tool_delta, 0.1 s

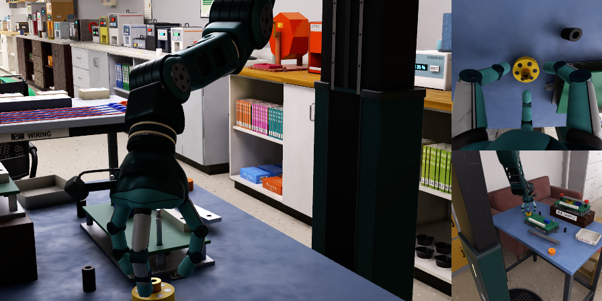R -95 322 751, -1 100 0, 11 0 99, 67, tips 0 -42 152, 36 21 152, -36 21 152. Base. Camera 1202, 0 21 98, 100 1 0

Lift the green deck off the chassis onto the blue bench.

R505519459500500485501t500500500i500500500m500500500 B500500500
